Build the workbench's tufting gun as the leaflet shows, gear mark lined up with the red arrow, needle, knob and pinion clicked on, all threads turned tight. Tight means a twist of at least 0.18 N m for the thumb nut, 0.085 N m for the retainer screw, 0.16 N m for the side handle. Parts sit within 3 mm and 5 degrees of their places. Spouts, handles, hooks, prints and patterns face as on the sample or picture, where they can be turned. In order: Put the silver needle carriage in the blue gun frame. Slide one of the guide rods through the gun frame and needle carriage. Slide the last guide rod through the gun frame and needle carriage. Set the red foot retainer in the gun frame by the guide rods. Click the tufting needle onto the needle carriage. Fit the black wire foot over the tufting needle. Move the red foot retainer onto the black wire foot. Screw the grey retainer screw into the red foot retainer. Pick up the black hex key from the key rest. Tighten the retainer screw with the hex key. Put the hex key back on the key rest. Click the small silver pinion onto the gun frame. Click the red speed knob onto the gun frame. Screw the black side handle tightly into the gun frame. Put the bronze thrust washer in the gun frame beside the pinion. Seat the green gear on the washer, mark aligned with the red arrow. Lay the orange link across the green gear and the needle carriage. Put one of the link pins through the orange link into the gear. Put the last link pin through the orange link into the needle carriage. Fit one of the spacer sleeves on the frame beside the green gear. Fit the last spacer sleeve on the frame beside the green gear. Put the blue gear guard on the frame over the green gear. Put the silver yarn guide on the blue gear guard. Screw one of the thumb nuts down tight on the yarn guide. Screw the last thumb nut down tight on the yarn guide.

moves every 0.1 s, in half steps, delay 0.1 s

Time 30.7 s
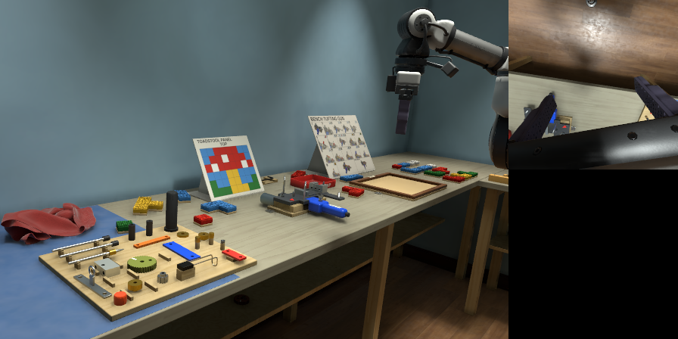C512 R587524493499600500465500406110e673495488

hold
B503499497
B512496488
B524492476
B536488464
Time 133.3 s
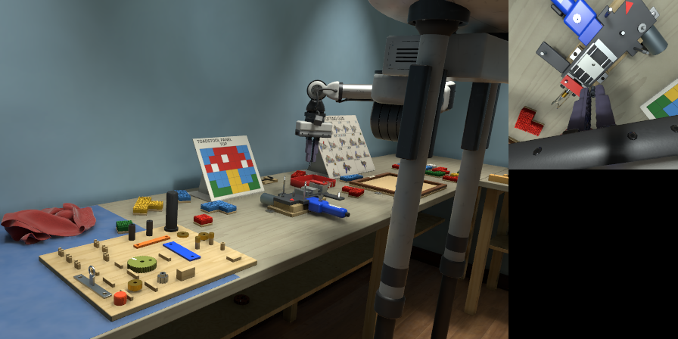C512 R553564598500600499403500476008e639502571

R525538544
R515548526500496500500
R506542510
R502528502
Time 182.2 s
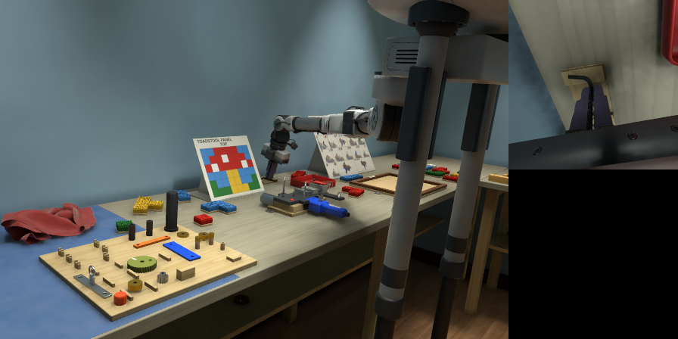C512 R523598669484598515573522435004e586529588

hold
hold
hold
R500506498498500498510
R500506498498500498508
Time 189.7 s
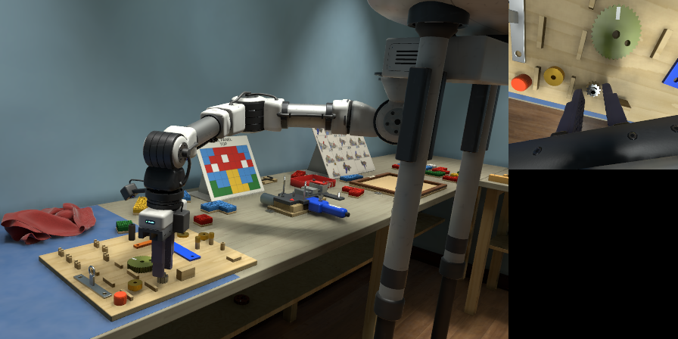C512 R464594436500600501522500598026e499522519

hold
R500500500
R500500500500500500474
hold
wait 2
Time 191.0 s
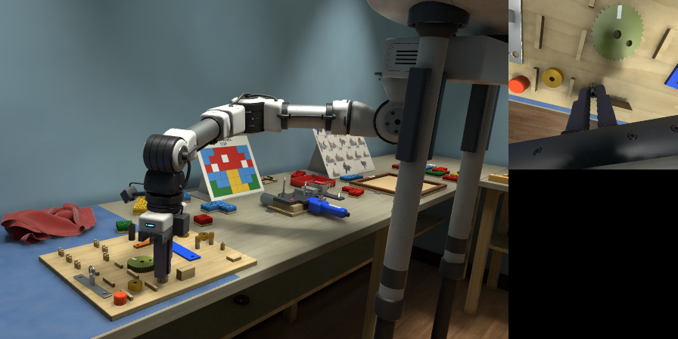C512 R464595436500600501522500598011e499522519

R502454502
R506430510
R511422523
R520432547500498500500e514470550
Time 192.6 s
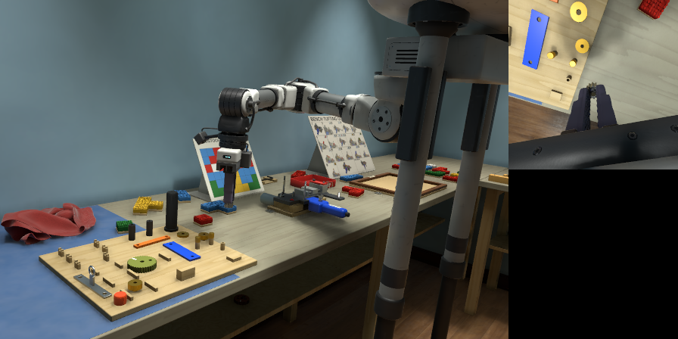C512 R492573496499600500514500599011e535510572

R549494605500496498500
R549494605
R548492607500496500500
R548492607500496500500
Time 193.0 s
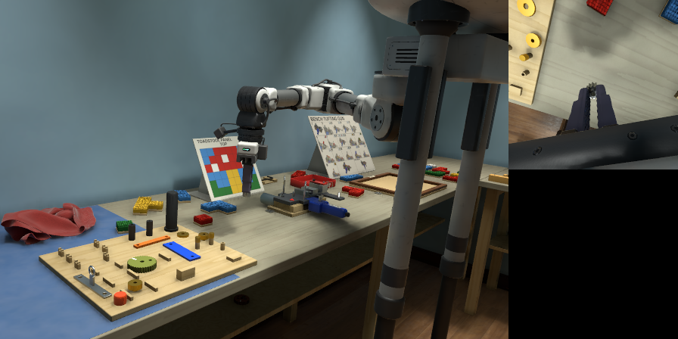C512 R502572517499600500512500599011e559510584

R548492607502496498500
R547492604502496498500
R547492604500496500500
R547492606500496500500e613510496
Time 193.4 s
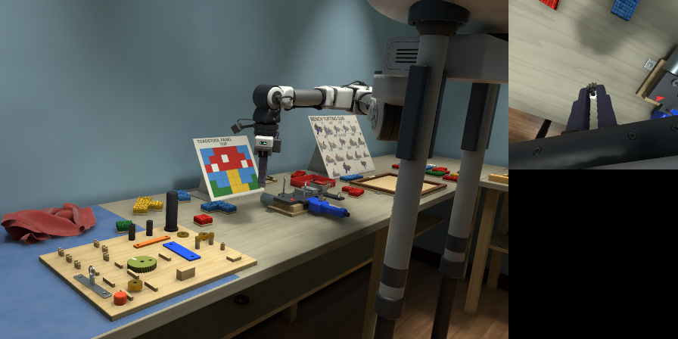C512 R512570539500600500509500600011e585509589

R548492607500496500500
R547492606
R547496602500496500500
R542506591
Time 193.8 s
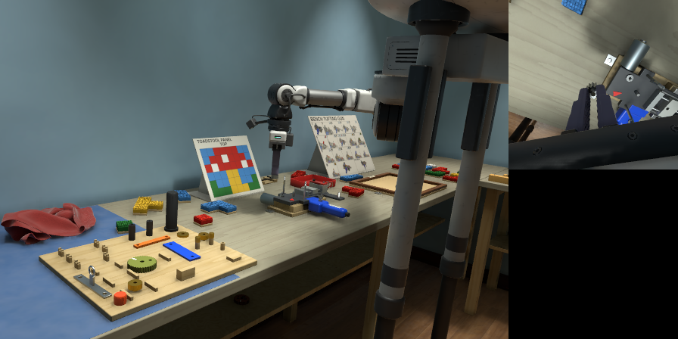C512 R522568561499600500507500600011e607511586

R533518575
R522536552502498498500
R514550532
R506546511
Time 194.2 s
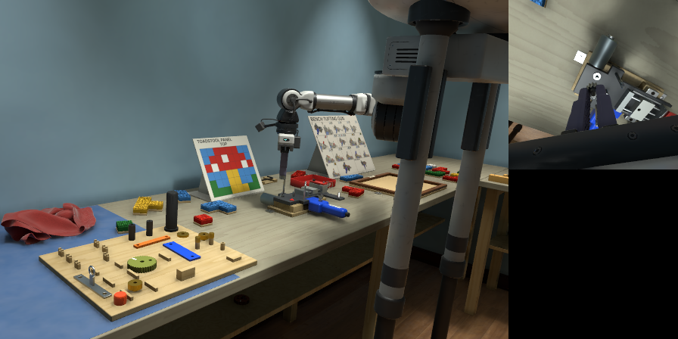C512 R528574574500600500504500600011e618513583

R501530504
R500514500
hold
hold
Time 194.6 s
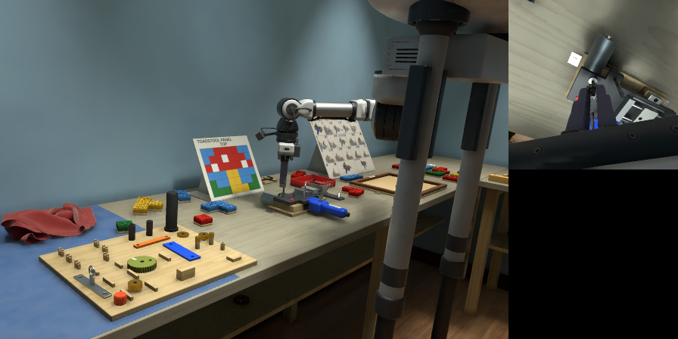C512 R529579575500600501504499600011e619516583

hold
R500510500
R500520500
R500524500
R498522500
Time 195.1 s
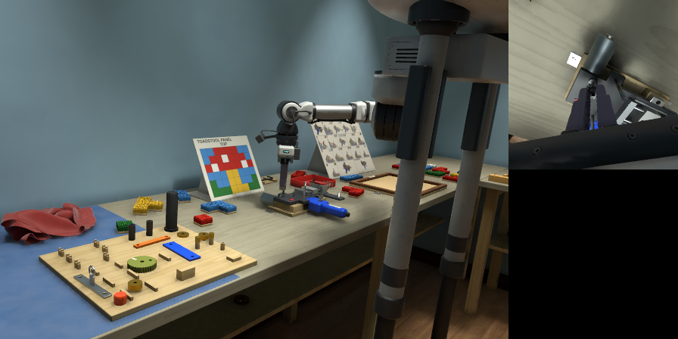C512 R529582575500600501504499600011e619517583

R500518500
R500514500
R500508500
hold
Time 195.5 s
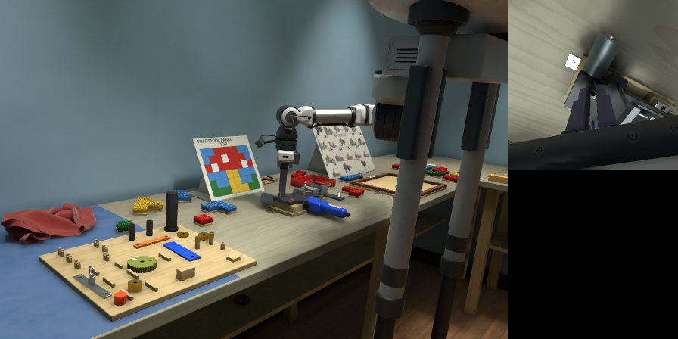C512 R529585575500600501504499600011e619519583

hold
R500512500
R500522500
R500528500
R500534500498500500500
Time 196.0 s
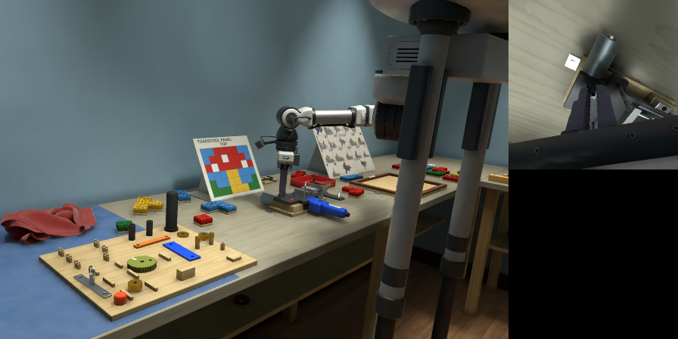C512 R529586575500600501504499600011e619520583

hold
hold
hold
R500522500
R500512500e502514498
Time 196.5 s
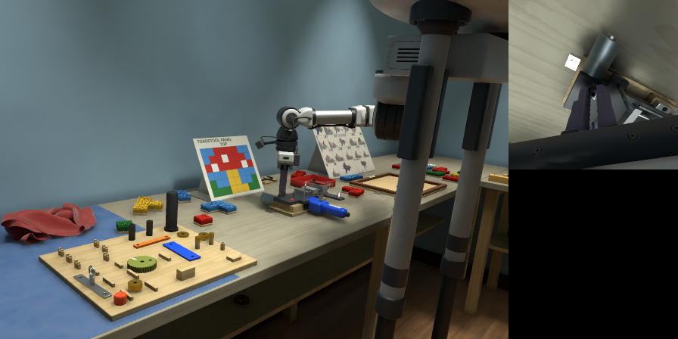C512 R529586575500600501504499600011e619520583

R500504500e498506500
R498498500e502504500
hold
hold
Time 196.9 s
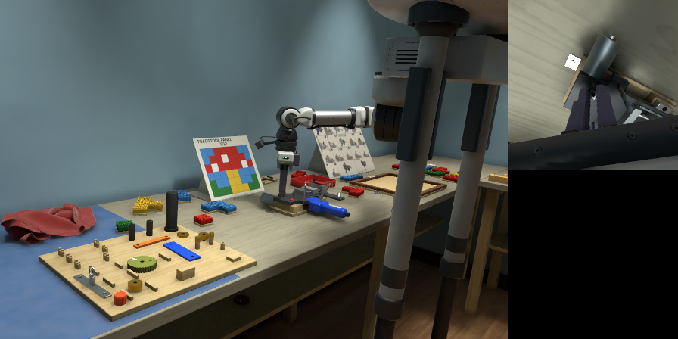C512 R529586575500600500504500600011e619521583

hold
hold
R500498500500500500511
hold
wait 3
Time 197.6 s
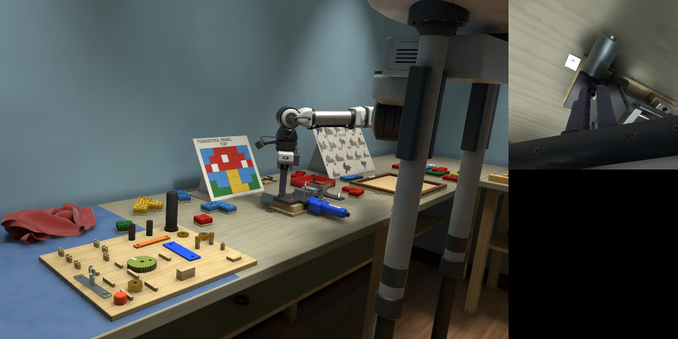C512 R529586575500600500504500600014e619521583

hold
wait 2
R500480500
R500454500
R500424498
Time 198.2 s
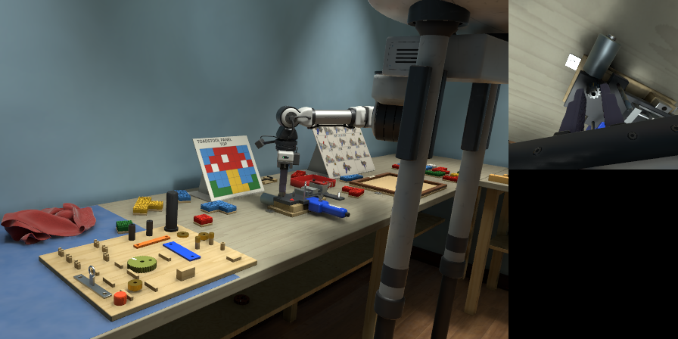C512 R529584575500600500504500600022e619520583

R499410496
R491412484
R484428468500500500514
R473454445
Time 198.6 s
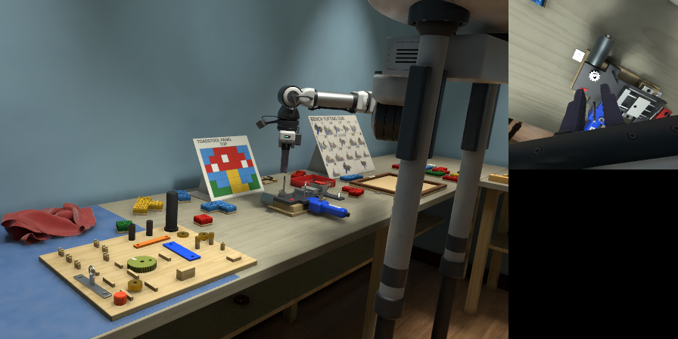C512 R528568574500600500504500600022e618511583

R465478425
R456498409
R452508400
R451512397500498500500e402496516
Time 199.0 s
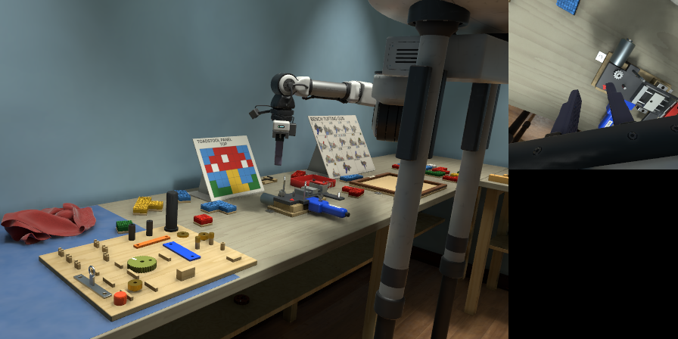C512 R521561560500600501504499600036e608506586

R451512397e399500513
R451512397e390498505
R453512398e388498498
R453510398
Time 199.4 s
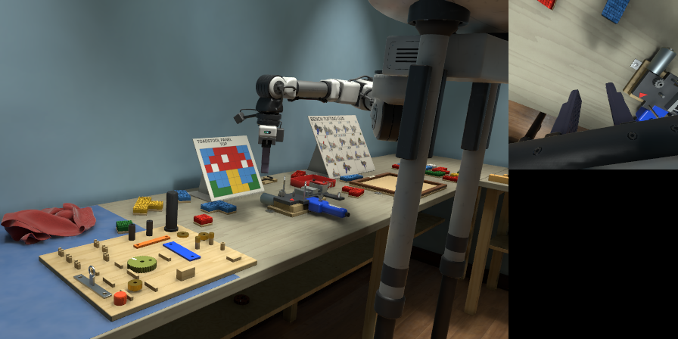C512 R511564539500600501504499600036e587505588

R451510397
R449512397
R451512397500498500500
R451510397
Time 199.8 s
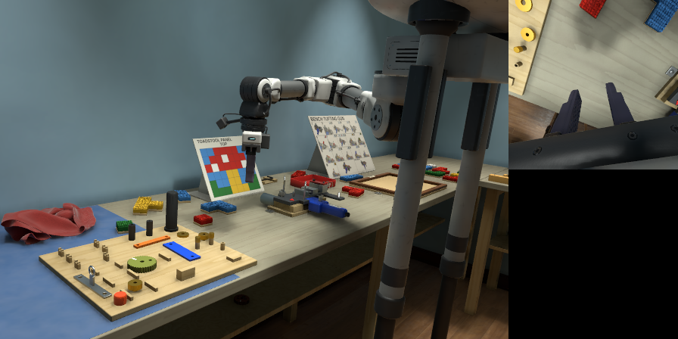C512 R501566518500600501504499600036e562504584

R451510397
R451510397e394508440
R451512397e398514433
R451510397498498502500
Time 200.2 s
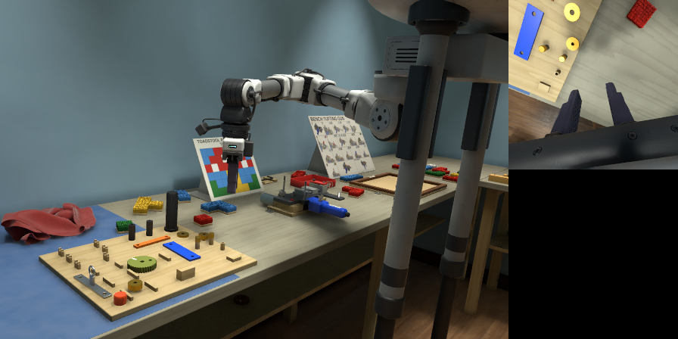C512 R491568497500600501503499600036e538504573

R451510397
R451510397
R451512397
R451510397
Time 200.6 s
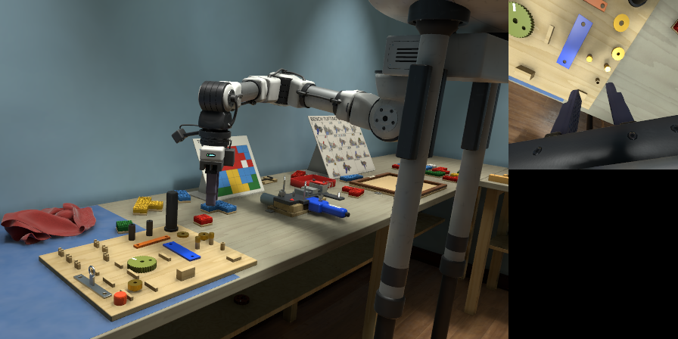C512 R480571476500600500502500600036e519505557

R451510397
R451510397500498502500
R451512397
R451510397
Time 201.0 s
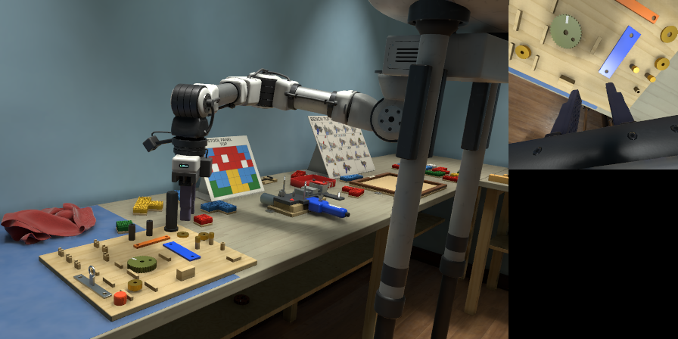C512 R470573455500600501501499600036e506507538

R451510397
R451510397
R453510398
R455512404
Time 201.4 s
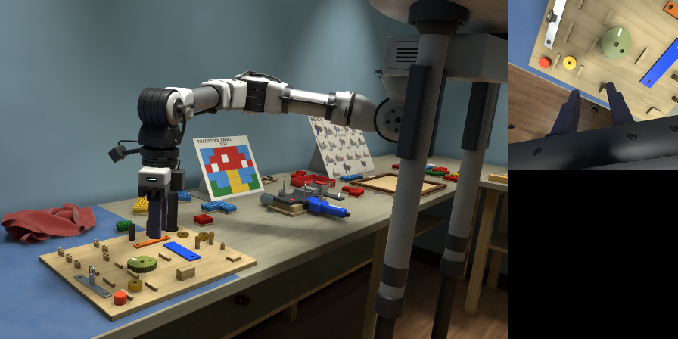C512 R460575434500600501501499600036e498510515

R461516418
R470528440
R479538463
R489536483
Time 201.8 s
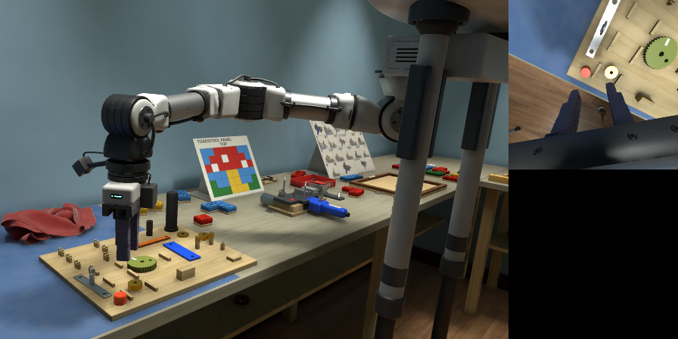C512 R452579417500600501501499600036e497513495

R495526495
R498514500500498500500
hold
hold
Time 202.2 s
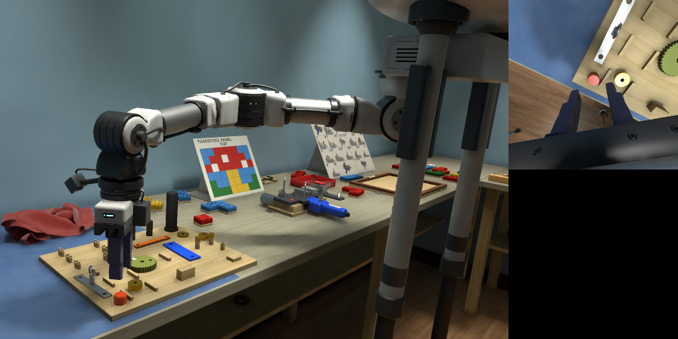C512 R451585414499600501500499600036e497516492

hold
R500518502
R499536504
R500548502
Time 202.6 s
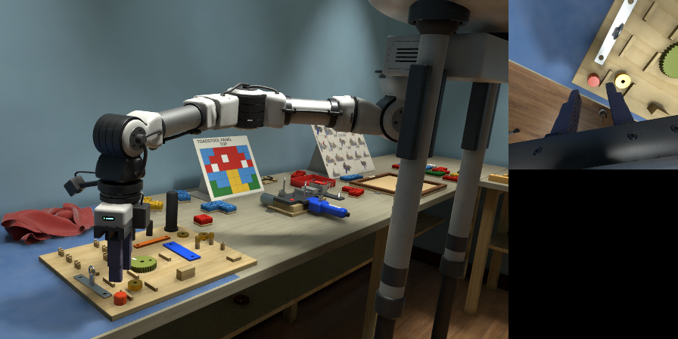C512 R451587414500600501500499600036e497517492

R500546502
R500536500
R500524500
hold
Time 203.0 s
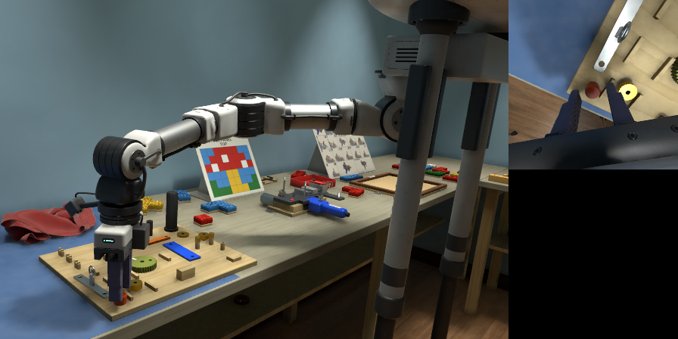C512 R451595415500600501500499600036e497521491

hold
R500500500
R500500500500500500464
hold
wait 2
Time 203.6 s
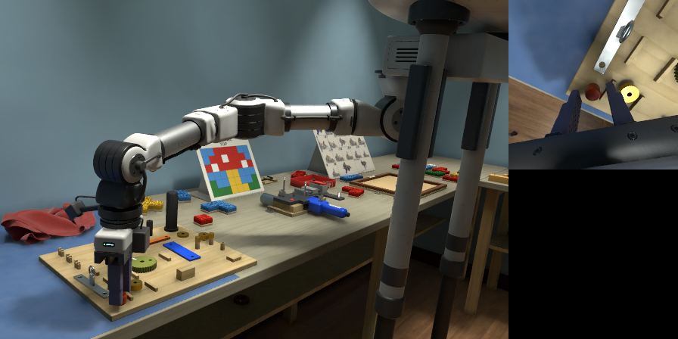C512 R451596415500600501500499600036e497522491

hold
hold
hold
hold
R500478500
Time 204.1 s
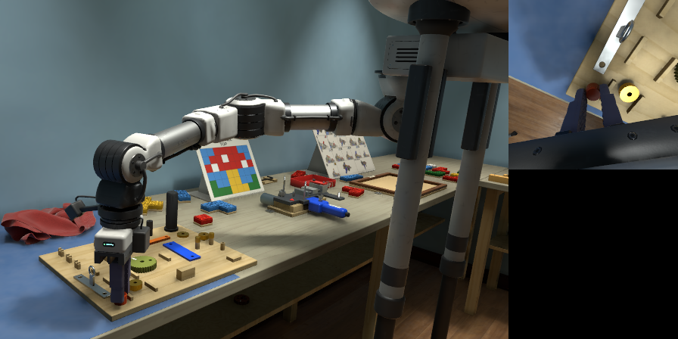C512 R451596415500600501500499600020e497522491

R500456502
R502432511
R505424524
R512432550
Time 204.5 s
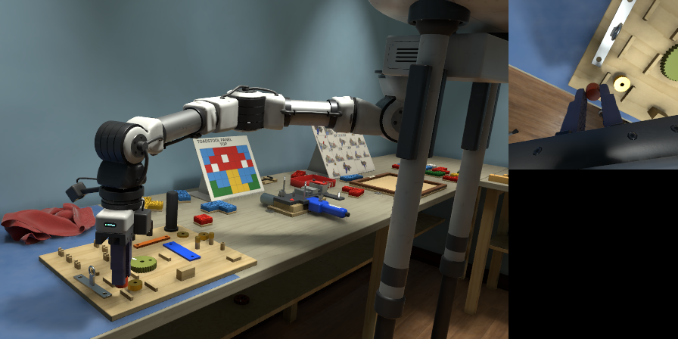C512 R451586416499600501500499600020e497518493

R517452571e502480584
R520474594e507486602
R524490607e513488609
R527496612500502500500e521490613
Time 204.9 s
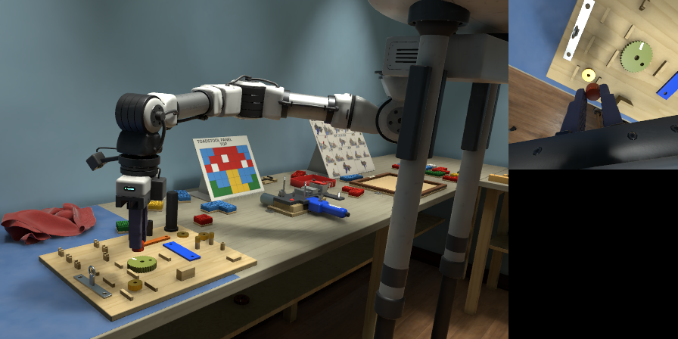C512 R455578432499600501500499600020e497512508

R527496612
R529496613
R533496612500500498500
R535496610
